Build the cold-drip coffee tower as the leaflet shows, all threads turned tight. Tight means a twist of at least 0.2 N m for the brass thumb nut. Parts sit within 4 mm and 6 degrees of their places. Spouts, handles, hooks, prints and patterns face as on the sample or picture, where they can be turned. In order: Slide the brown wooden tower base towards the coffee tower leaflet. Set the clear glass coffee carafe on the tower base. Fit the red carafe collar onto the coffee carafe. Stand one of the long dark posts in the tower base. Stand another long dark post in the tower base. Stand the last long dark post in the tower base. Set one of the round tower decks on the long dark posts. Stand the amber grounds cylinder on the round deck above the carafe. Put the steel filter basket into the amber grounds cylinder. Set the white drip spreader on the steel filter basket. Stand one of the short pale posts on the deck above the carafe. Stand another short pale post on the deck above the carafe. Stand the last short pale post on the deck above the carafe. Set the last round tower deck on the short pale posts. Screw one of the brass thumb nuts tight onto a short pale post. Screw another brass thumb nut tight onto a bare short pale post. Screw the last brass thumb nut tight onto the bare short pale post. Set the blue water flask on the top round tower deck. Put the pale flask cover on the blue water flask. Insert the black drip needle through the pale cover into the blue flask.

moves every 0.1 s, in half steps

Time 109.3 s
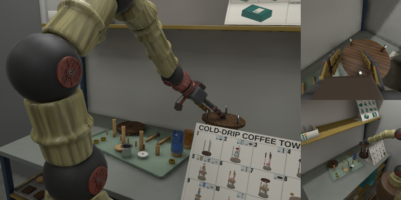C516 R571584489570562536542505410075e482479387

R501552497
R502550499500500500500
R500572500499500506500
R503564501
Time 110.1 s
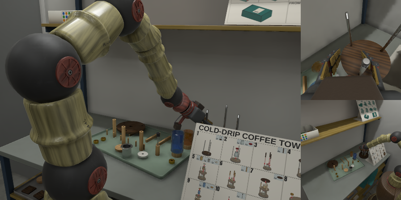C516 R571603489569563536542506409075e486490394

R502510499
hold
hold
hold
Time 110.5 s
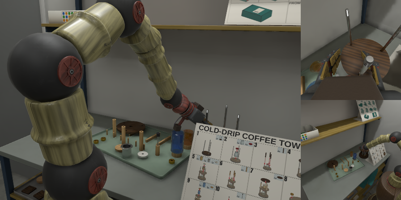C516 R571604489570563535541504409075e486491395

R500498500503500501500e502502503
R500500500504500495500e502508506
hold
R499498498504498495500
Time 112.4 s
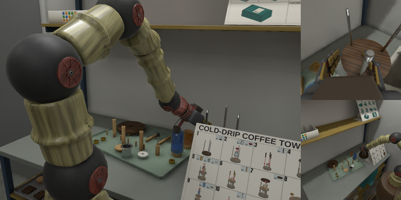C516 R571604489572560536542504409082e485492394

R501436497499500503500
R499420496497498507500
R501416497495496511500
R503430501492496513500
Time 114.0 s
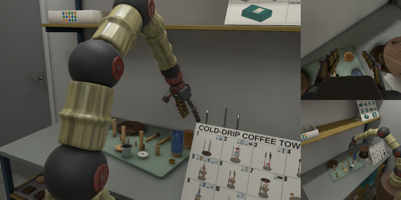C516 R553603526543587525552499414082e491487423

R484532516
R493520505
R498506501
hold
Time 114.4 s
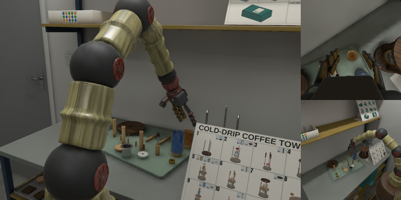C516 R551608529543587526552500415082e491490426

R499498498
hold
hold
hold
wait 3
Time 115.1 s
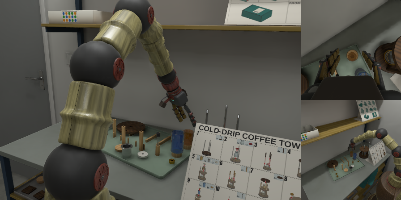C516 R550608529543587526552500415082e491490426

R503502498500500500489
R505508497
R507514495
R507514495
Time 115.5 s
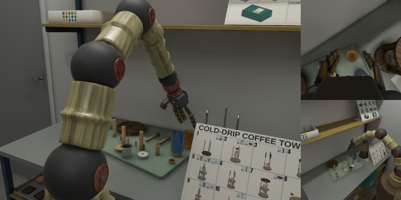C516 R552611529543587526552500415081e492491427

R505514494
R504514495
R501516497
R499518498
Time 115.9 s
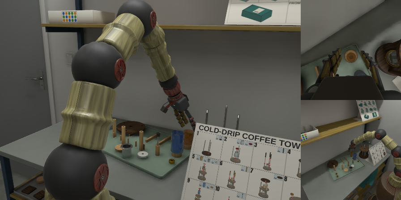C516 R552615528543587526552500415071e493493428

R499528498
R501538497
R501546497
R499544498
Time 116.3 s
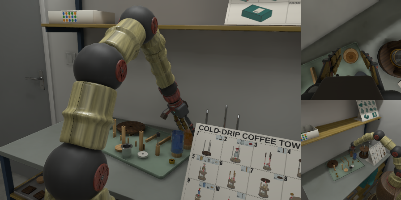C516 R552624528542587526552500415071e494497431

R499534498
R499520498
R501508497
R501500497
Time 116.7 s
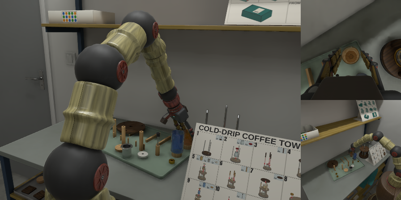C516 R552628528543587526552500415071e495500433

hold
hold
R499496498500500500474
hold
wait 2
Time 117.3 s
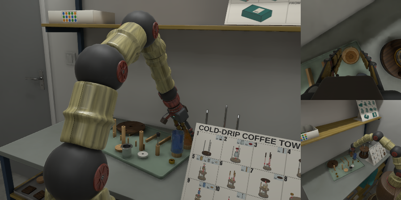C516 R552628528542587526552500415062e495500433

hold
hold
hold
hold
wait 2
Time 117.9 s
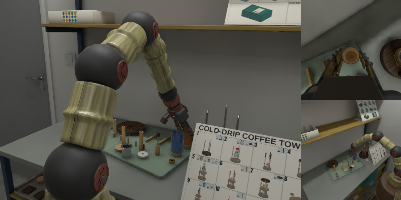C516 R552628528542587526552500415053e495500433

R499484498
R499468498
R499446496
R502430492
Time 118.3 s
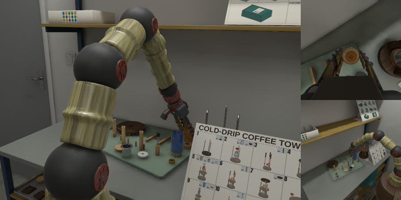C516 R552621528543587526552500415053e494497431

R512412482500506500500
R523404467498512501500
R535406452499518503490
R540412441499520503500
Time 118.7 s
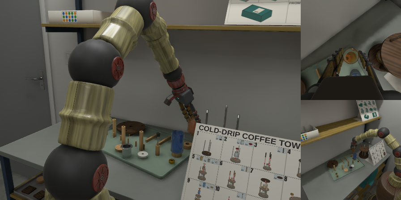C516 R558602521544587522544501410054e493488422

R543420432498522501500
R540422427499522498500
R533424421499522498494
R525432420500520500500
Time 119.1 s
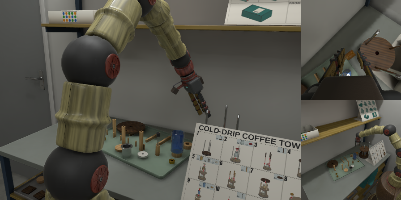C516 R566587506547587516531501405043e492480411

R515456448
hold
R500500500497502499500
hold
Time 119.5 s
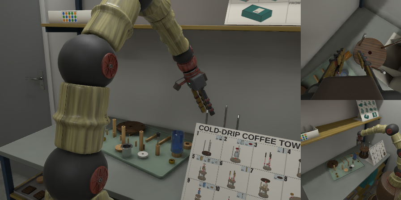C516 R567584502547587513527500404046e491477407

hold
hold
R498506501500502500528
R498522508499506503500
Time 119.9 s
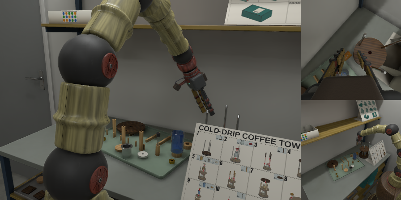C516 R567585502547587513526500403046e491477407

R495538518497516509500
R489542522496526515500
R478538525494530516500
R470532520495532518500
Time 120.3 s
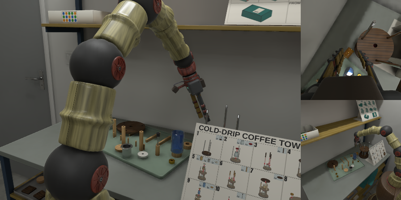C516 R565594507539592501508498400057e495484417

R466530521498532518500
R470530520498532518500
R479534519498532518500
R491540516501532519500
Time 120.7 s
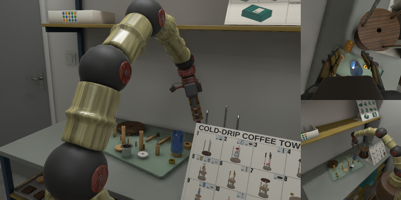C516 R559601512526596491484495401074e499492427

R508542509502532518500
R521538502502532518500
R527536496504532519500
R527536494505530518500
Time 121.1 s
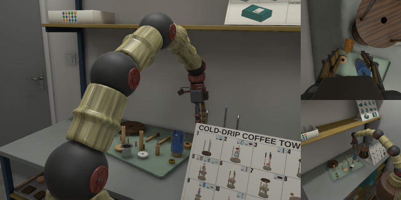C516 R564610512511599489462493408074e507500433

R527536494507530517500
R522538493506532515500
R514542495505528514500
R508542497505522511500
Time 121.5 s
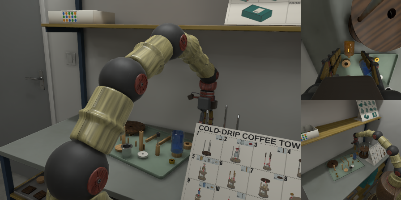C516 R568619511497600491445491417074e516508435

R503532498505514507500
R501518497
R496506498
hold
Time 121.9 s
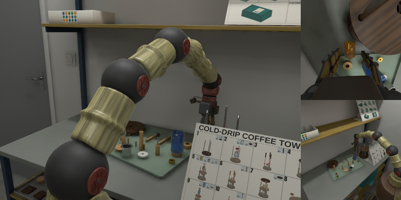C516 R569624511495600493441491420074e518510435

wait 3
R499496498
hold
hold
R497506499
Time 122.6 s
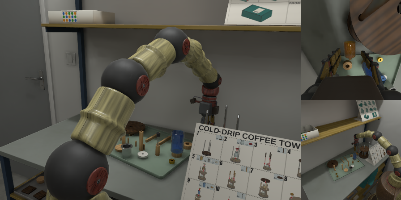C516 R569624511495600493441491420074e518511435

R497520499
R497534499
R497540499
R498544497
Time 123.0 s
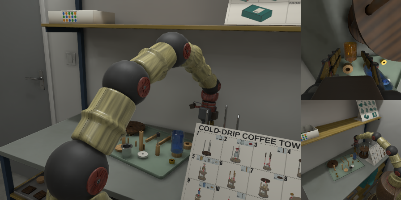C516 R569632512495600493441491420074e519514437

R498540497
R498528497
R497518499
hold
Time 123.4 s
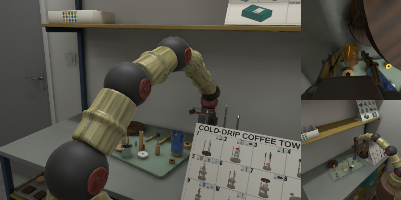C516 R569638512495600493441491420074e520517438

hold
hold
R498496497
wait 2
R499496498500502500472
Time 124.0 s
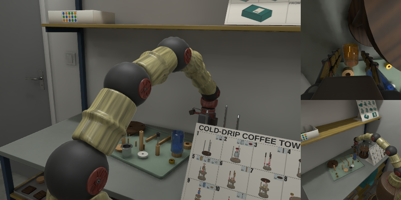C516 R569638511495600493441491419074e520517438

hold
hold
hold
hold
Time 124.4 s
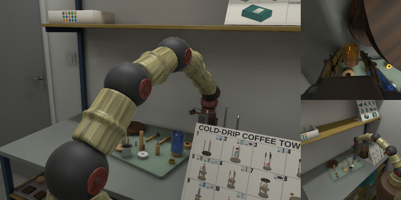C516 R569638511495600493441491420063e520518438

hold
hold
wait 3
R496496498500500500490
hold
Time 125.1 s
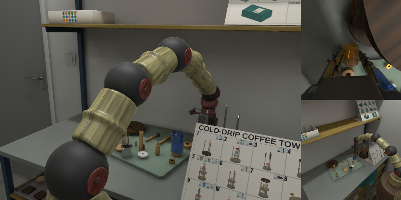C516 R569638511495600493441491420053e520518438

R494496499
hold
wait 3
R494482499
R494464499
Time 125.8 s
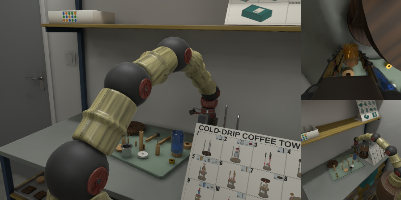C516 R568637511495600492440491420053e520517438

R494440499502498499500
R492426498499496496500
R488414501491492487500
R485414503484488477500
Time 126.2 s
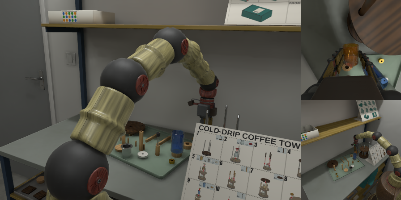C516 R567624512499600491443492418053e516510436

R480418506482484471500
R474424508481484469500
R467428508482484466500
R463432506482484466500
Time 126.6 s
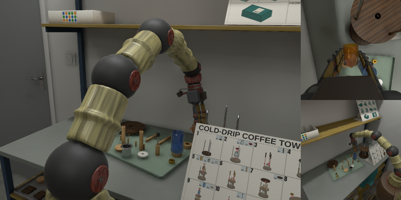C516 R563609514522595480451493413053e505503437

R464430500482484466500
R472428490483484465500
R485428479486484466500
R501430466486484466500
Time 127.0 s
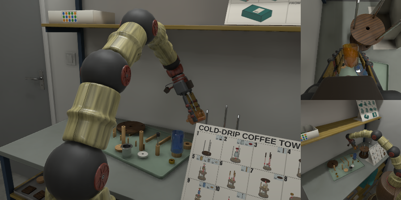C516 R557595512547584474460495409052e493497436

R514434457486484466500
R523438453488484465500
R529442451488484465500
R531444447490486464500
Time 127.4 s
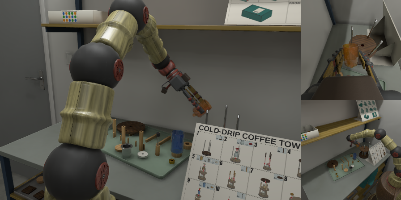C516 R561582504569568475470496405052e487489428

R535448445491486465500
R535450445492486464500
R537452441492486464500
R537456441494486463500
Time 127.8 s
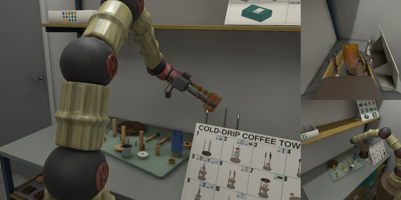C516 R569572493586546481480497402052e484483419

R534470443493486466500
R527488448496488469500
R521516456497488471500
R516542467497488468500
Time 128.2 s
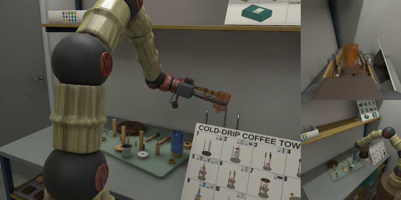C516 R575569482596525489489498401052e484482413

R510564479496488466500
R504574488499488467500
R501570494500490476500
R499560496501492484500
